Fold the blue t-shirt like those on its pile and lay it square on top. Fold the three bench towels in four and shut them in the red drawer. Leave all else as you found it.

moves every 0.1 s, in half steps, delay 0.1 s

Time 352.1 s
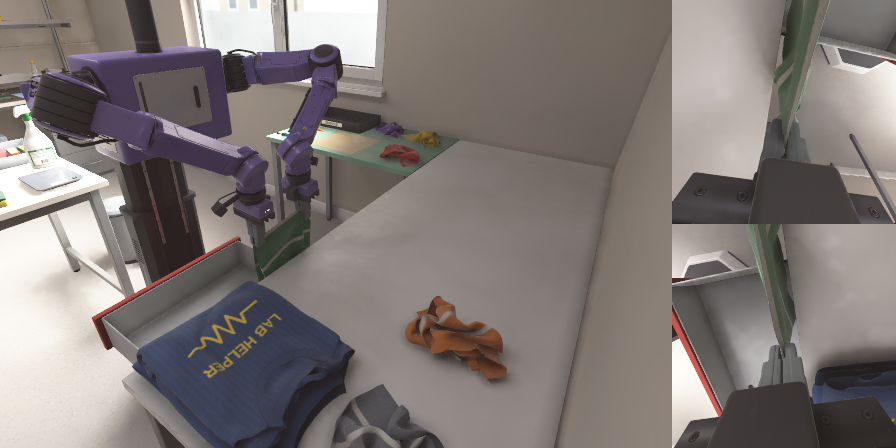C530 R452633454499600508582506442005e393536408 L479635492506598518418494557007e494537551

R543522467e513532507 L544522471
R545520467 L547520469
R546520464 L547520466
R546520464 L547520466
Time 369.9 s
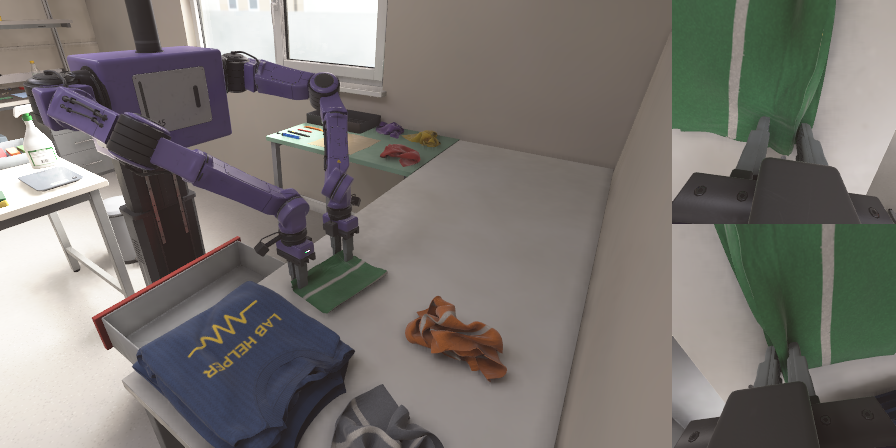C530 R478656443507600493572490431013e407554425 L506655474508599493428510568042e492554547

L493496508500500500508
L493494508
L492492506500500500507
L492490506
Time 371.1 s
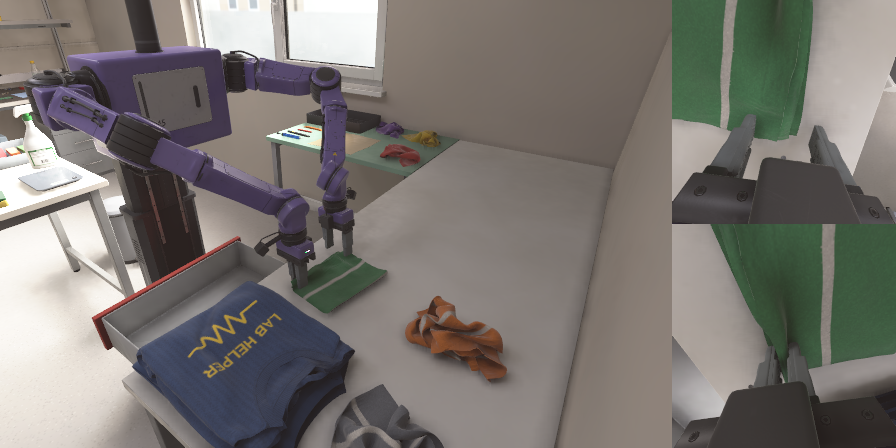C530 R478656443507600493572490431013e407554425 L503651476508599493428511568066e493550550

hold
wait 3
R498500501
R497500502500500500506
R494500505
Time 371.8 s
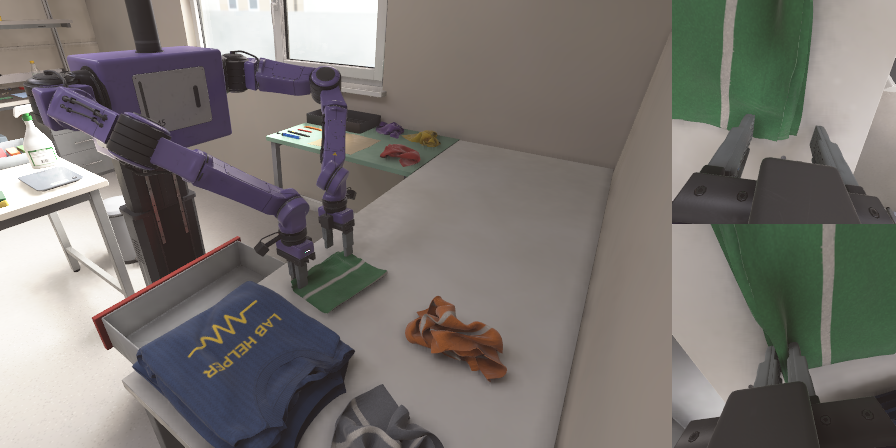C530 R477656443507600493572490431014e407554425 L503652476508599493428511568066e493550550

R492500506500500500510
R489500509500500500505
R489498509500500500504
R489498509
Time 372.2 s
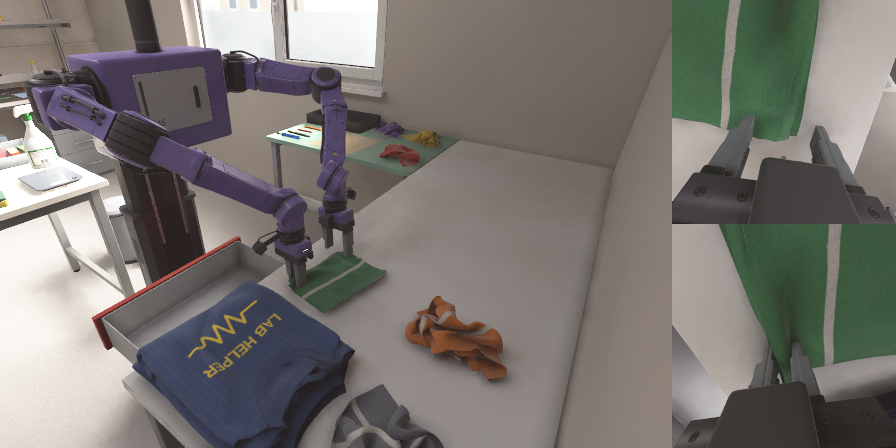C530 R476656444507599493572490431028e407553424 L503652476508599493428511568066e493550550

R491498507500498500509
R492498506
R494498505500500500507
R496496505
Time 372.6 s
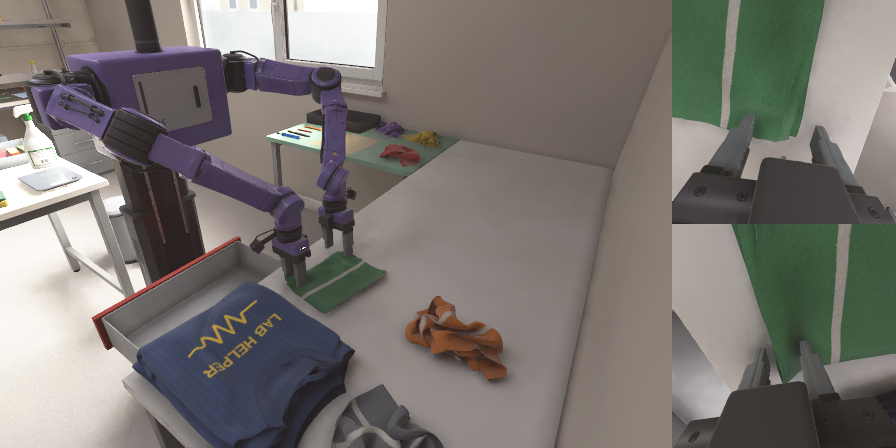C530 R474655446507599493572490432044e407551424 L503652476508599493428511568066e493550550

hold
R500494500
R500492500
R500488497
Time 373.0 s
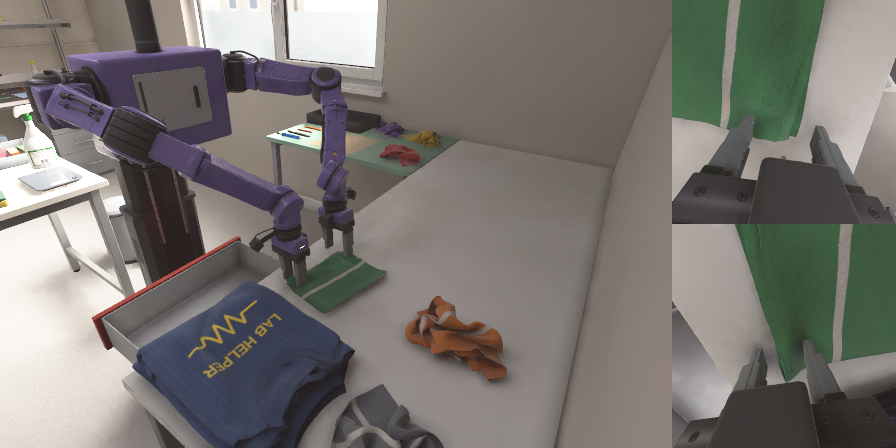C530 R474654446507599493572490431044e407551424 L503652476508599493428511568066e493550550

R502486499
R500484497
R503484498e494498492
R503488498e495500494 Le500506503
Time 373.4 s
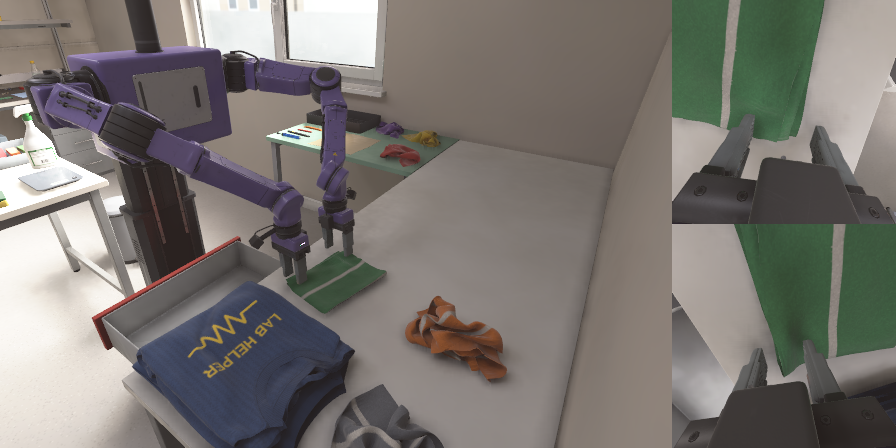C530 R475652445508599493572490431044e407549423 L503652476508599493428511568066e493550550

R503492498
hold
hold
hold
R502500496501500502500 L500500497500500500496
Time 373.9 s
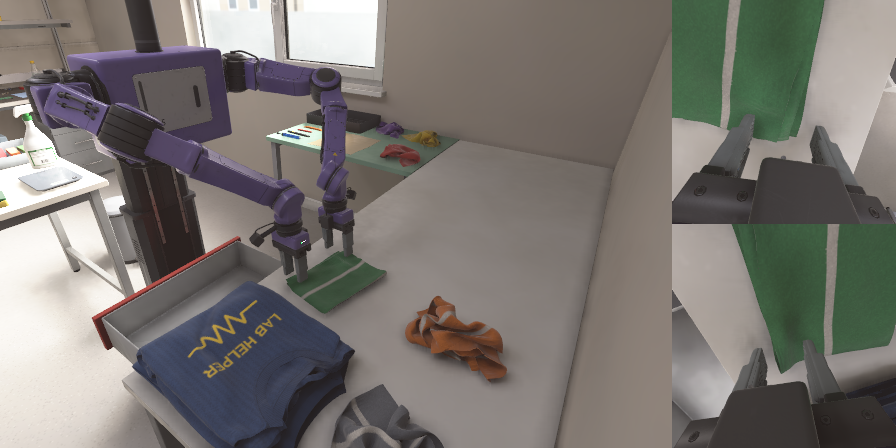C530 R475651445507599493572490431044e406549422 L503652476508599493428511568066e493551551

R505500491 L502500496501500502489
R511500484504500505500 L504500492
R514500482506500505497 L506500488501500502493
R514500482508500507500 L505500486
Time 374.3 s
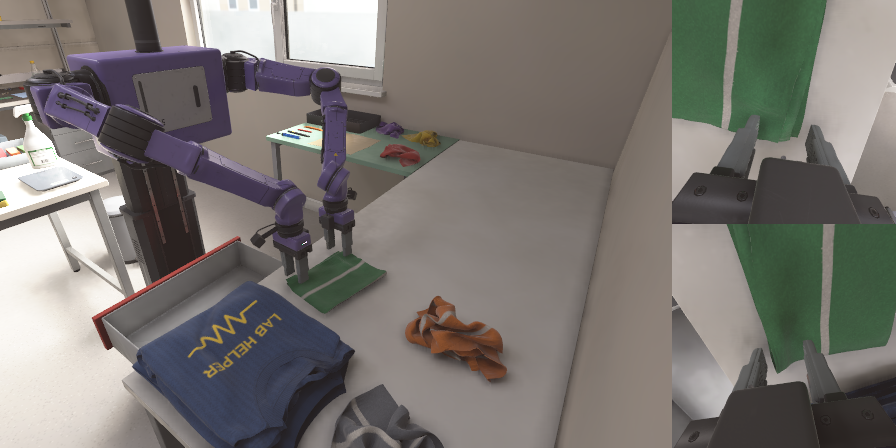C530 R476651443506600494572492431044e406551423 L504652476507600493428510568048e493552549

R510500487506500505500 L504500489501500502500
R504502492 L502502496
R502504499501500502500 L502504499
R500510500 L500508500
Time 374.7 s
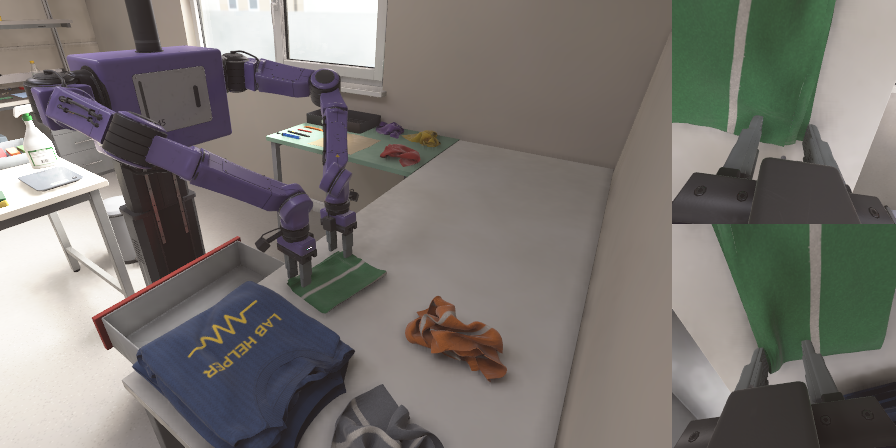C530 R478651441503600498572497431041e407553424 L505652474506600494428509568048e493552548

R500514500 L500512500
R500518500 L498516501
R500516500 L498516501
R500514500 L500514500
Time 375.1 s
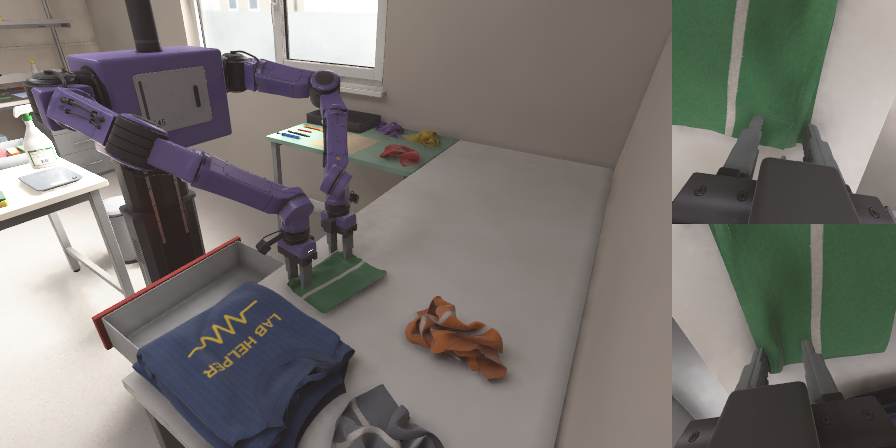C530 R478654441502600498572497431041e407555425 L504654474506600494428509569048e492553547

R500510500 L500510500
hold
hold
hold
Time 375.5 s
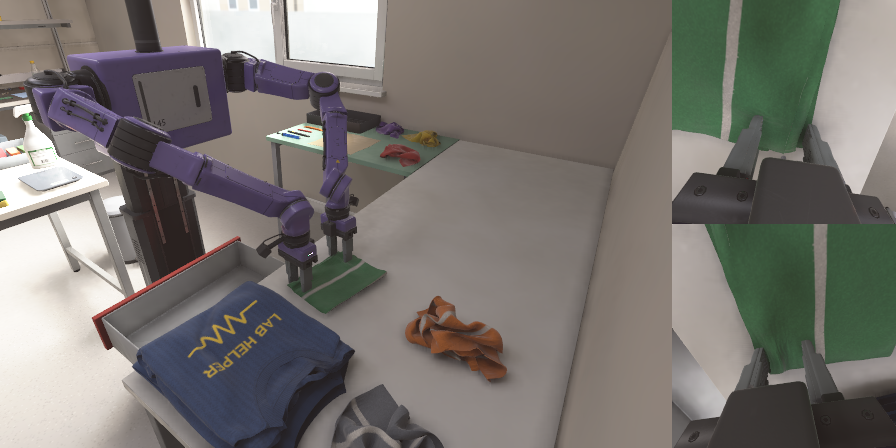C530 R478655441502600498572497431041e407556425 L504656474506600494428509569048e492554546

R500502497500500500494 L502502499500500500490
R502502496500500500490 L505502496500500500490
L506502495500500500495
R505500496500500500491 L505500494500500500490
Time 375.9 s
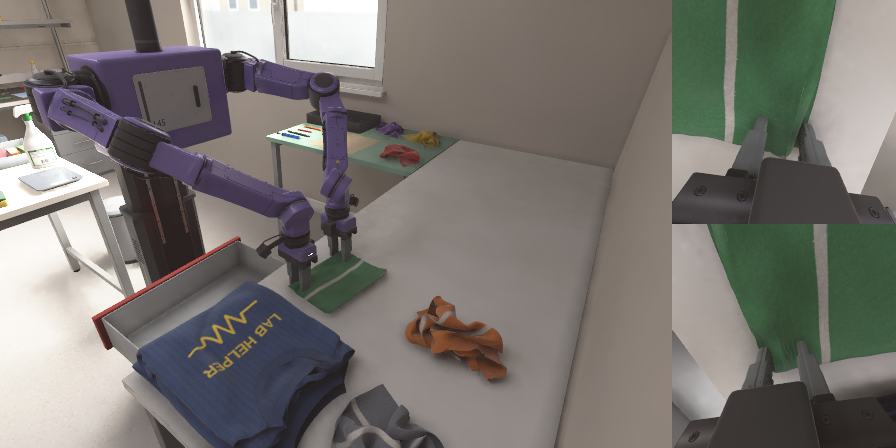C530 R478655441502600498572497431031e407556425 L505656474506600494428509569033e492554546

L505500494
R505500496500500500495 L505500494500500500490
R503500498 L506500495500500500490
R505500496500500500494 L505502496500500500494
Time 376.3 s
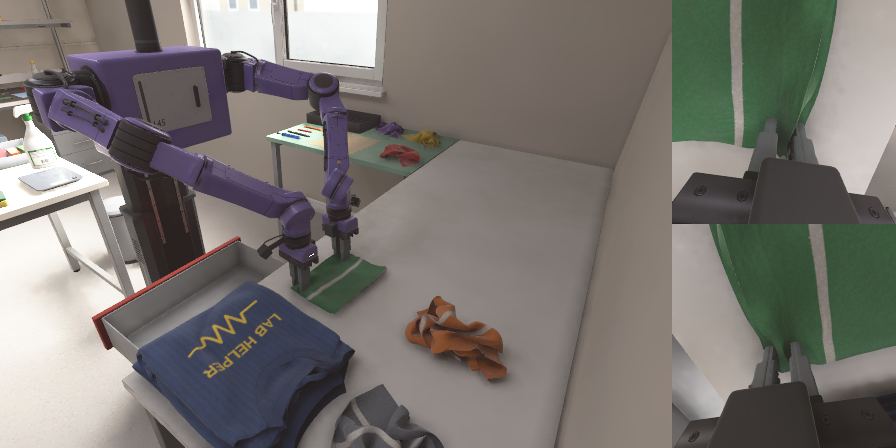C530 R479655440502600498572497431017e407557426 L506656473506600494428509568018e492554545

L506502495
R505502496500500500496 L505502494500500500495
R505502496 L506502495
L506502495
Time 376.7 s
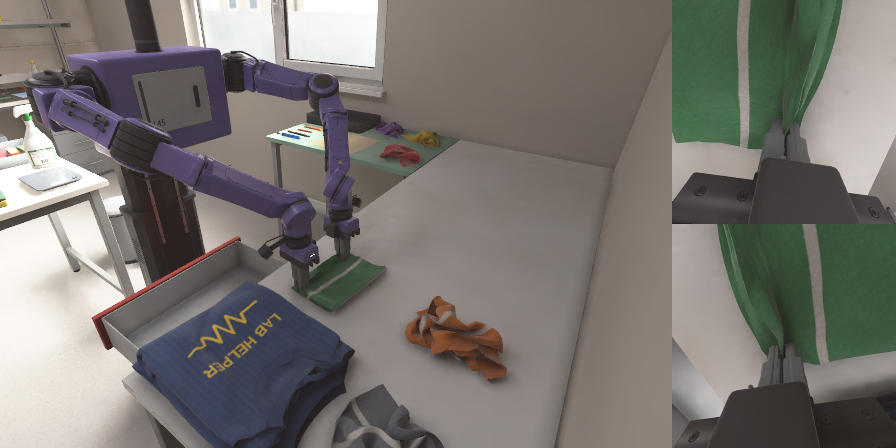C530 R479655440502600498572497431006e408557426 L507655472506600494428509569007e491555544

R503500498
hold
hold
R500500500500500500495
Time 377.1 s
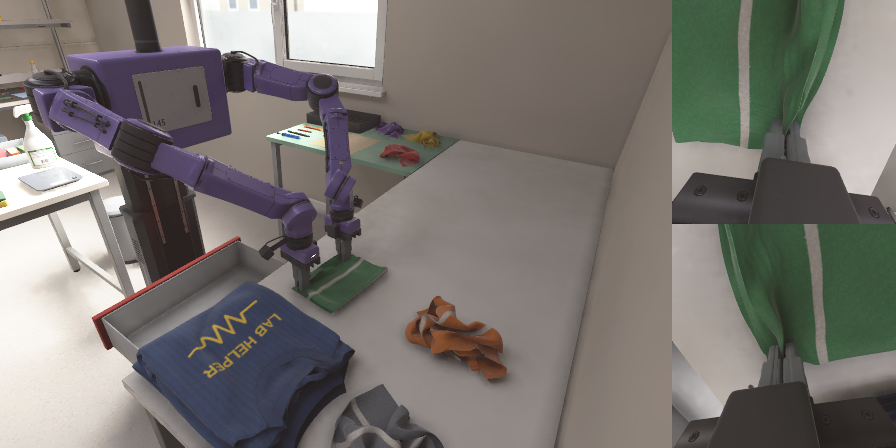C530 R480655440502600498572497431006e408557427 L507655471506600494428509569007e491555544

hold
hold
hold
hold
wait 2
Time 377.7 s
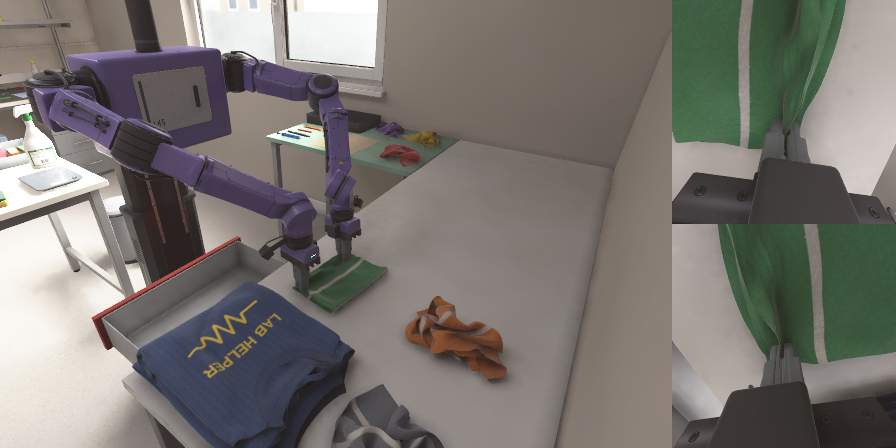C530 R480655440502600498572497431003e408557426 L507655471506600494428509569007e491555544

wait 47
L500502500500500500505
hold
L500500500500500500503
L500496500
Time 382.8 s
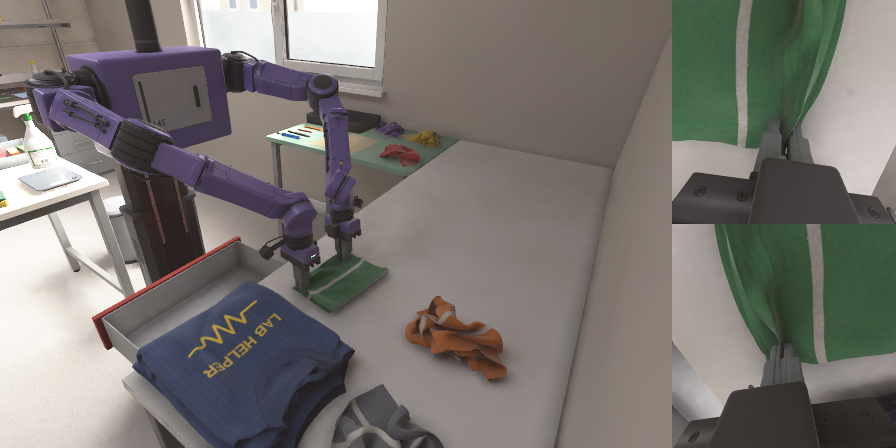C530 R480655440502600498572497431003e408557426 L507656471506600494428509569015e491555544

L500494500
L500490500e502500506
L500486500
L498482501
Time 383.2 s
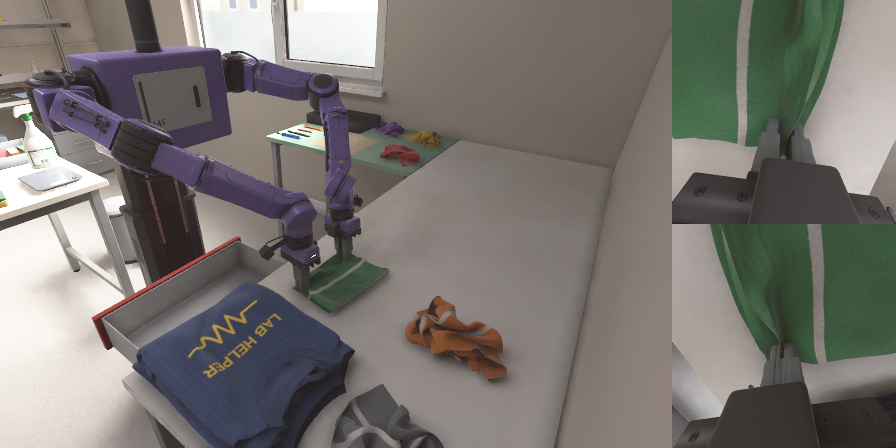C530 R480655439502600498572497431003e408557426 L507654471506600494428509569015e492555545

L498482501
L498486501
hold
L498496501
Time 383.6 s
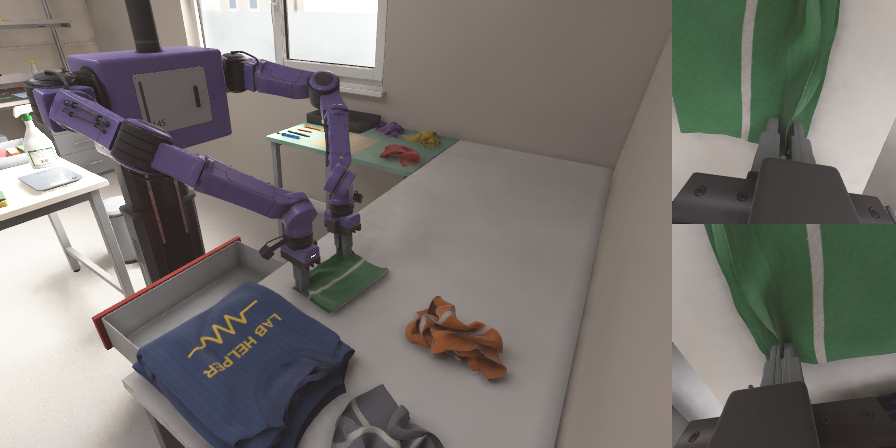C530 R480655439502600498572497431003e408557426 L507651471506600494428509568015e492553546

hold
L500498500500500500493
L500500500
hold
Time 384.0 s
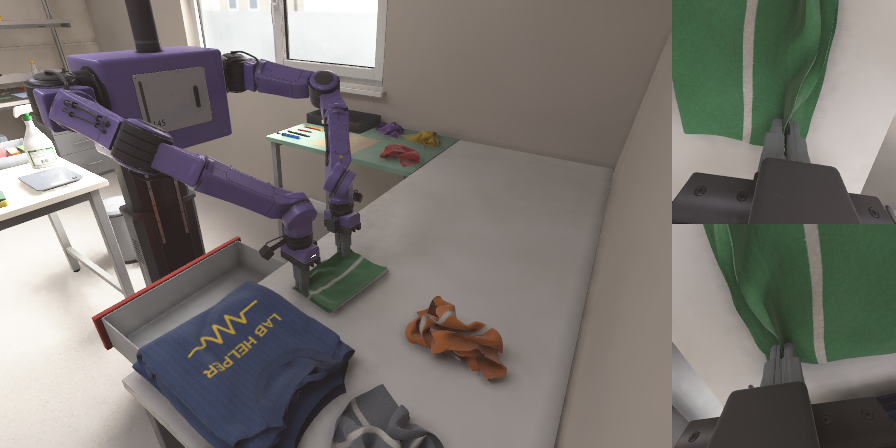C530 R480655440502600498572497431003e408557426 L507651471506600494428509568006e492553546

hold
L500500500500500500495
hold
hold
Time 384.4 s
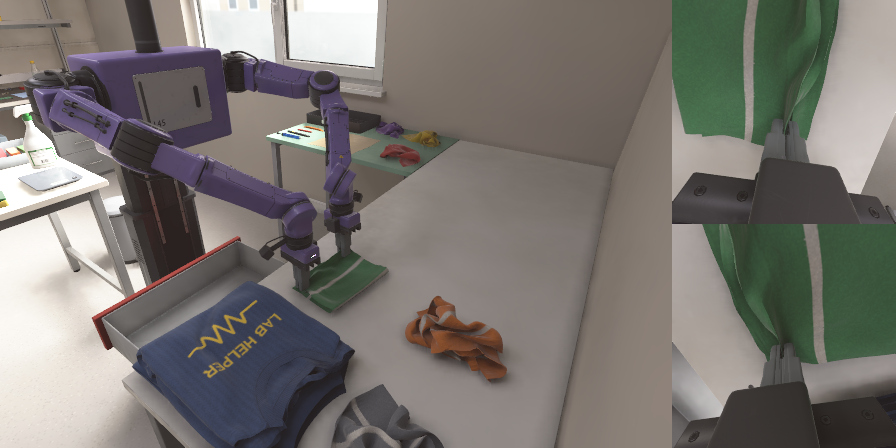C530 R480655440502600498572497431003e408557426 L507651471506600494428509568005e492553546

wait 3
R502492499 L500492500
R503482498499498498500 L502480499
R505468496499496498500 L506466498503498500500
R505458496498496497500 L509454495503496500500
R508446494498496497500e495468484 L511442494501494502500e503474508
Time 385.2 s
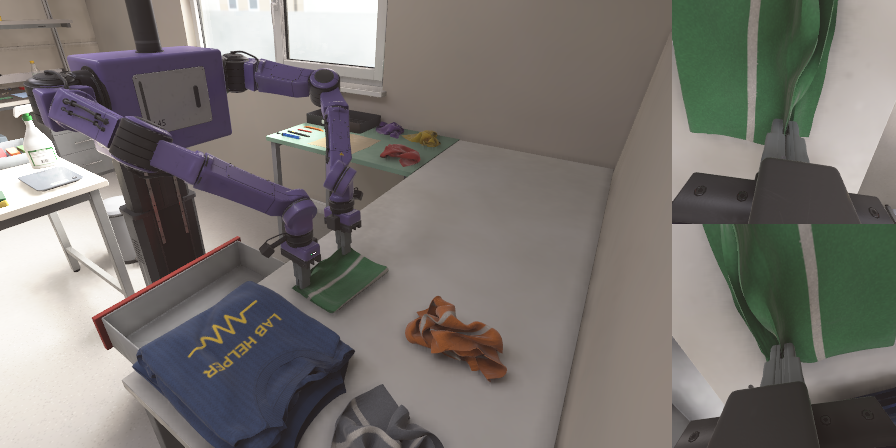C530 R480652439503600498573496432003e407554425 L508647471506600494427508568005e493550546

R509438493498494497500e492466483 L511434494501494502500e507472512
R513432490499494498500 L512430493501494502500
R514432489499494498500 L511428491501494502500
R517432487 L514428489
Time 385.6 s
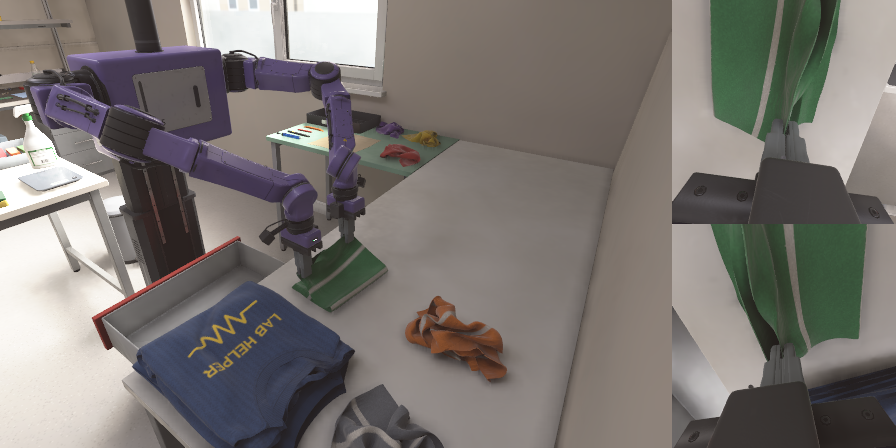C530 R483639438505600496575494435003e406547422 L510634470506600495424507565005e493544547

R519432485498496501500 L516428488500496500500
R521432484498496501500 L517428487500496500500e499470498
R522432483500496500500 L517428487500496500500e499476498
R522432480500496500500 L517428487500496500500
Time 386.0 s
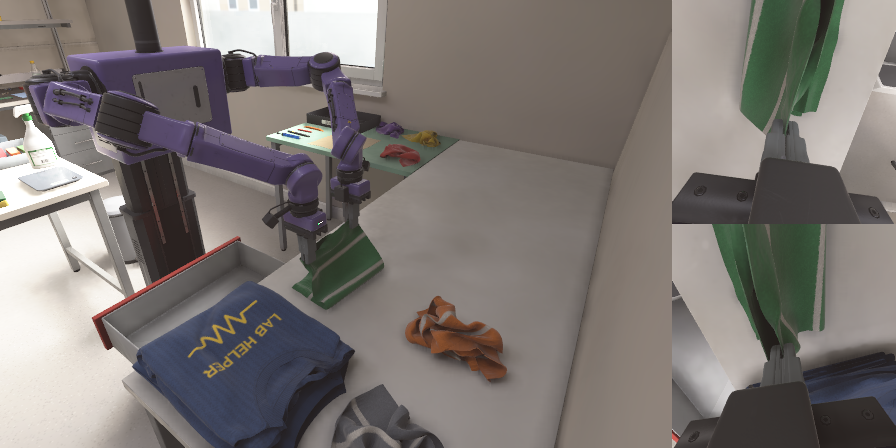C530 R486628435505600496577493436003e406542422 L513623468506600495423507563005e493539547

R521432481500496500500 L515430486
R518430484500496500500e497482500 L510430487500496500500
R513432487500496500500e497478500 L509430488
R507430489e495476496 L505428494500496500500
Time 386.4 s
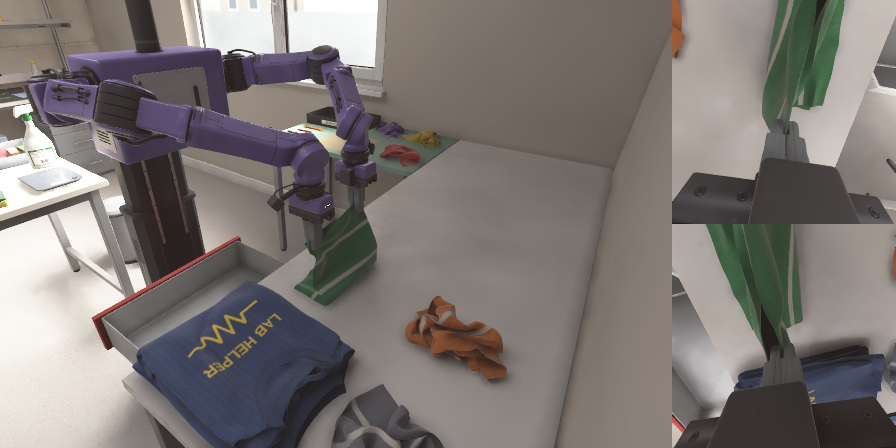C530 R489616432505600496578494438003e406538422 L515610466506600495422507562005e492533547

R501430494500496500500e492464496 L499428496
R494428499e489462493 L493426501500498500500
R490424500e485458491 L487424503500498500500
R484422502500498500500e480458488 L484422505
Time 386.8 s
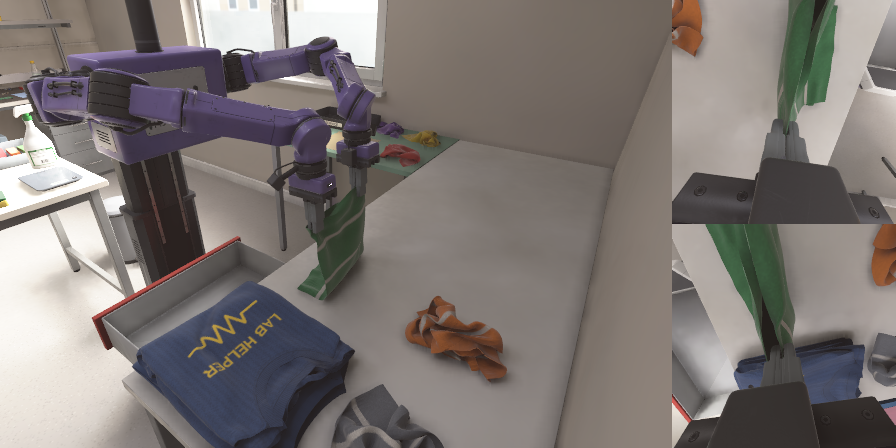C530 R490603431506600496579493440003e404531421 L515597465506600495421507560005e492527548

R480422503 L479422506500496500500
R476426506500496500500 L472426506
R475428504 L469428509
R472436506 L467436510501498502500e493470513
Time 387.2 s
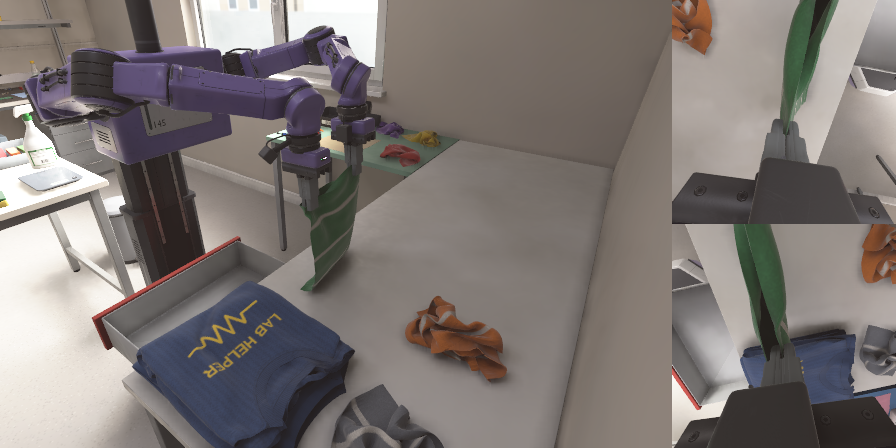C530 R486590432506600496580493441003e400523419 L511584466506600495420508559005e490520551

R469444506500498503500 L467444510
R465454507 L463454508
R461462508500498500500 L459462509
R452466510e459476473 L450466511
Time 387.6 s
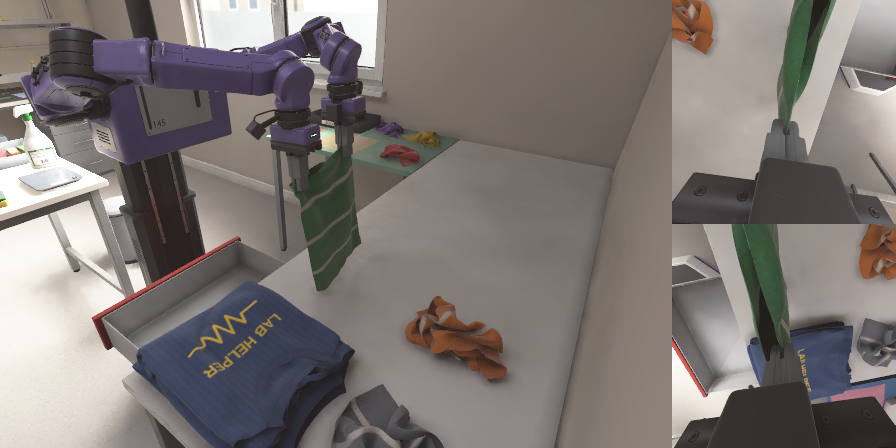C530 R481580433505600496581493442003e395516417 L505574467506600495419507558005e489515553

R443470511 L441468513
R434470513 L433470514
R428474515 L428474515e491478515
R428480515 L431482516
